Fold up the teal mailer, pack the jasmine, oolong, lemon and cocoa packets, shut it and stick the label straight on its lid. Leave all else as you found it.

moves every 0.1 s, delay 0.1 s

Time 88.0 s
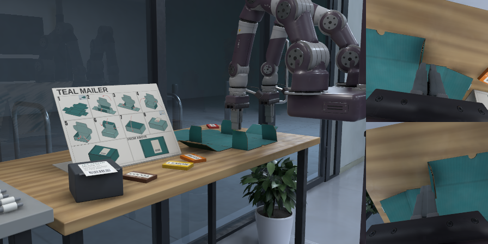C508 R595560648501600502435503424000e618439631 L553560603495600506430501428022e571438576

R493493489498491501520 L511503495515500508512
R491497483499491501500 L507511495515500509500
R488501477499491501525 L503516497515501510500
R486503475499491500500 L500519500516501511500
R487504477500488500527 L499519502516500510500
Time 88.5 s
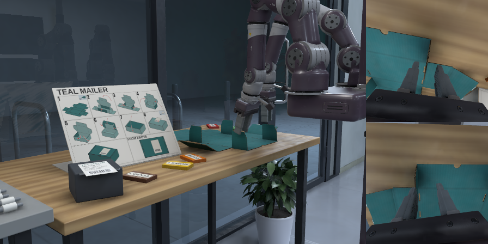C508 R589559638500600500449500414040e615439626 L556566602479592533429509430034e573444576

R492502485500472500500 L499519502515500510500
R498500494499455500527 L499519502512500511500
R501499499499448500500 L499515500506499510500
R500501499499449501500 L499511498500498508500
R493507492499462501500 L500507498498499504500
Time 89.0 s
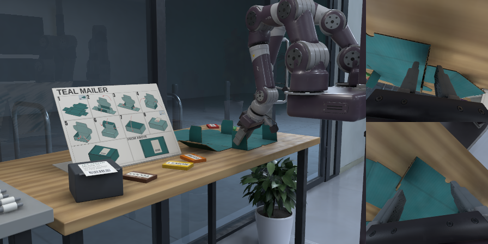C508 R586561634500600500531500405094e614440623 L555576602463580546428506431034e572460584

R486514484500477500500
R483518481501484500500 L500500499
R484520481500486500500
R487523484500485500500
R489524488500485501500
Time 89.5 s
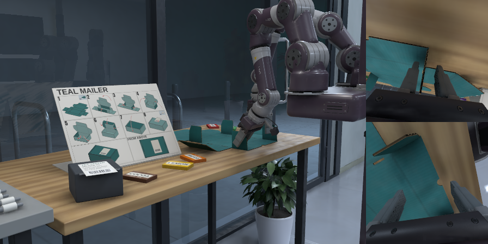C508 R578572625501600500560500420094e604449618 L555576602463581546428506431034e573461584

R494521493499485501500
R499517497499486501500
R501514499500492501500
R501511500
R501506500
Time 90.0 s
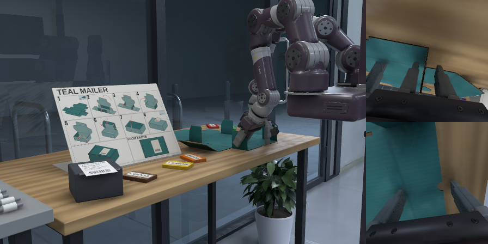C508 R577580623500600500572500431094e599458618 L555576602463581546428506431034e573461584

R501501500500500500500
hold
hold
L503499502500500500488
L505499503500500500466
L504499503
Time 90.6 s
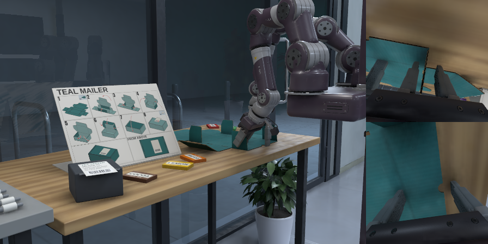C508 R576581623500600500572500431094e598458618 L556576603463581546428506431007e574461585

hold
hold
L502499500500500498500
L501498501495501493500
L501497501489501489500
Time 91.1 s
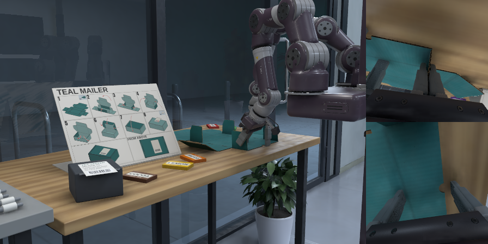C508 R577581623500600500572500431094e598458618 L556576603464582544429507430007e574458584

L500496501487501486500
L500496502488500486500
L498495502487500487500
L498494503486500488500
L497494504485499489500
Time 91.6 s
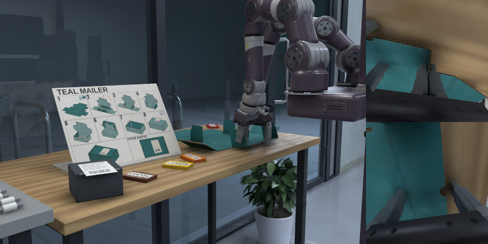C508 R576581623500600500572500431094e599458618 L555574604486597522430506428007e569449582

R501500500500500500488e498501500 L496494504485499490500e496500503
R500501503499499500500e498501502 L496494505486499490500
R499501505499498499479e499503506 L496494505486499489500
R498501506e499503505 L496495506486499488500
R498501505500500499484e498504504 L495496507488499487500
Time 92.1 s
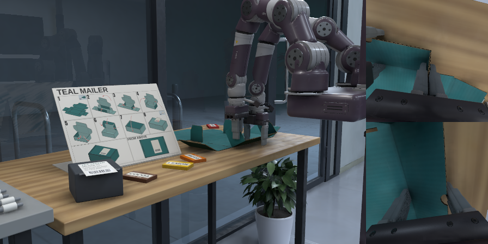C508 R575580625499600500573501431069e598458620 L553571606507599493431500428006e565452586

R496500504500500499500e498504504 L495496506488499487500
R496503504e497506504 L495497506489500488523
Re498505504 L497498504494500493500
hold
hold
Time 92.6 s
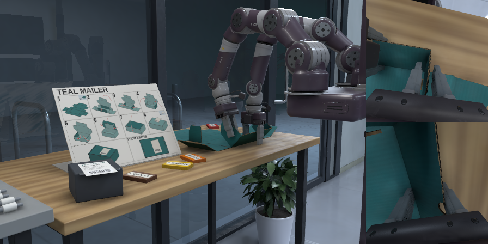C508 R573580628499600501573501431056e598458620 L550570609526593475431500427029e559459590

R501501500499500499490 L499497501501499501500
R499498501499500499490 L489486510505499506500
R498496503499500499490 L478475521511500512500
R496497505499500499490 L473471526513501514500
R494498506499500499490 L472474527513500514500
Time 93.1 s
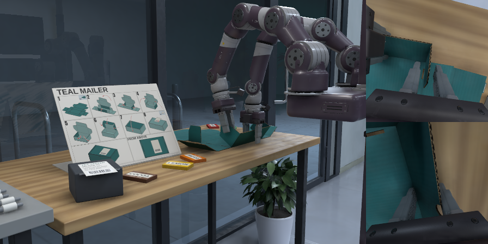C508 R572579629499600501573501431041e598458621 L544562615515598486432500427029e562451587

R493500507499500499490 L468482531513500514500
R493501507499500499490 L467489532512504513520
R495504505499499499490 L478495520507522509500
R499506502500500499490 L493498507501542505533
R502506499500500500490 L500500500498552503500
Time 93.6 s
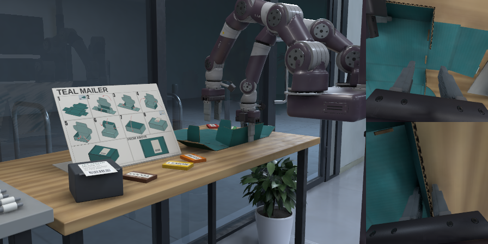C508 R568580632499600501573501431021e597460623 L529555629495600504412498453070e562450586

R503504498499500499490 L501499499498554503520
R503502498499500499493 L501499499498553503500
R502501499499500499494 L499500502498551502500
L486502515497539500500
L471505528497525499500
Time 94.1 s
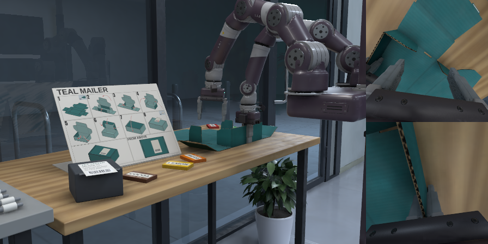C508 R569580632499600500573501432007e597460623 L528556630496600505408494538090e560452587

L465508533497519498500
L467513531497518498500
L479528520499514499500
L492541508500508500500
L499539501500504500500
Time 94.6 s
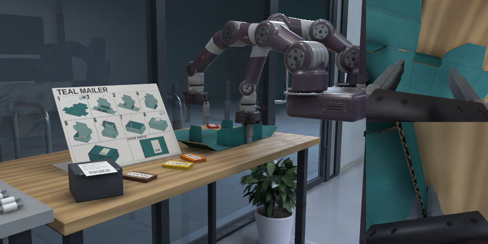C508 R569580632500600500573500432007e597460623 L513568644501600500426501568090e551477596

L501528500
L501515499
hold
hold
hold
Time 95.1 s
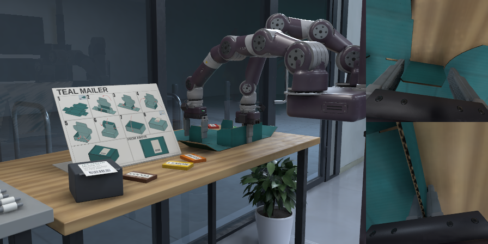C508 R569580632500600500573500432007e597460623 L513576644500600500427500569090e550483597

L501500500500499501492
L500500500500499501470
hold
hold
hold
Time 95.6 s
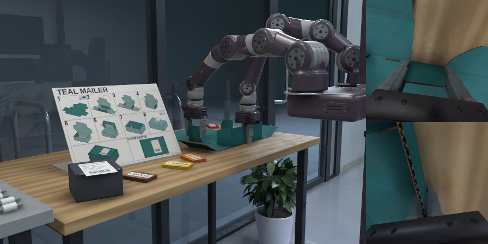C508 R568580632499600500573501431007e597460623 L513576644499600500427499568070e550482597

L500500499501500501500
L501497499506500505500
L503495497511501509500
L504493496514501511500
L505492496514501511500
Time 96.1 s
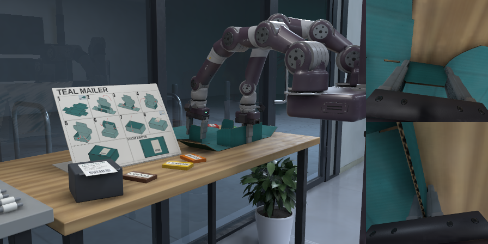C508 R568580632500600500573500432007e597460623 L514575643488598515428480567070e553471594

L505493496514501511500
L505493496514501511500
Re500502500 L505494495514502511500e505487493
Re501502500 L507494494512502510510e503489496
L512492490502501502500
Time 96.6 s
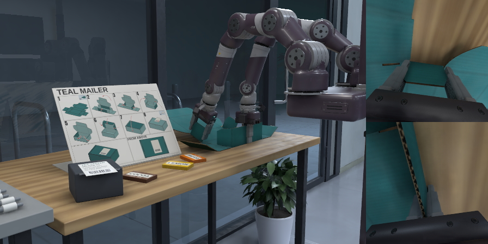C508 R569580632500600499573500432007e598461623 L516572641469586541436449558078e557462589

L518491485491500492506
L520490483486500488500
L520491483484500487500
L519492484484499487500
L519495483483499487508
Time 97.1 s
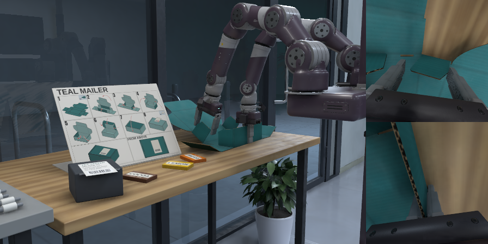C508 R569580632501600499574499432008e598461623 L524565634484597521429474566086e559454587

L520498481483500487500
L521499481484500487494
L520503481486500489500
L517509483490500492483
R498499501 L513512487495500496500
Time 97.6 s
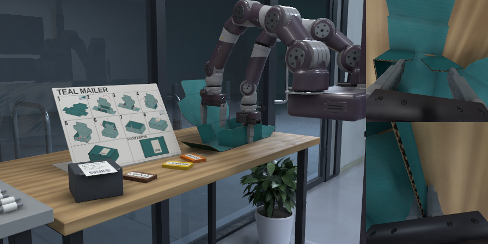C508 R569580632500600500574500432008e597461623 L533561625499600499427500568072e560453588

R498497501500501500524 L509512492500500499500
R498495501 L506511496501500499500
R499494501
R500490500
R501484499 L502509498
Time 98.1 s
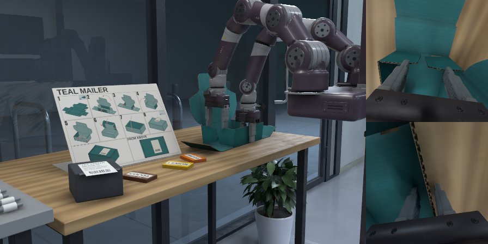C508 R569578632500600500573500432032e599459623 L535562624498600501427498568072e562451587

R502476499
R501470499500501501500
R501467500501506504500
R501468503502512506500
R505471509502514507500
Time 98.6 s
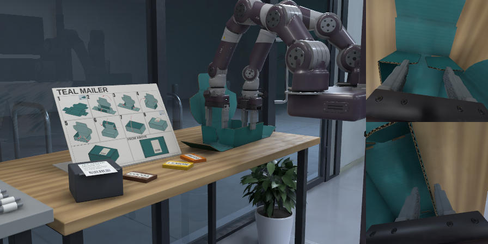C508 R570562632494600502566505425032e607445621 L535562624498600501427498568072e561452588

R508476516502515508500
R511484523502515509500
R513491527502514508496
R514496529502515508500
R515499530503515508494
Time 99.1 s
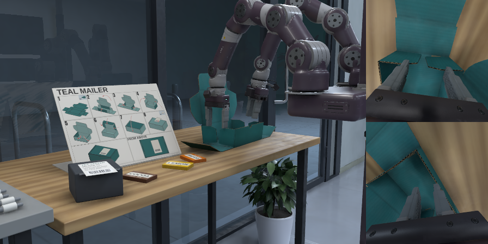C508 R576554644479597509541517410028e618437625 L535562624499600501427498568072e561452588

R515499531504514508500
R514498531504514508496
R515499531503515508500
R516500533503515508495
R516501532502514508500
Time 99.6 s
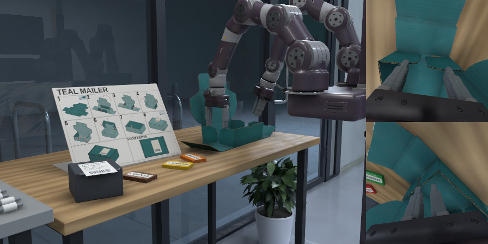C508 R585554663468592523508527404014e624437632 L535562624499600501427498568072e561452587

R515501531501514508496
R514502530497513507500
R514503529493513507500
R513504529492513508500
R513505529492512508491
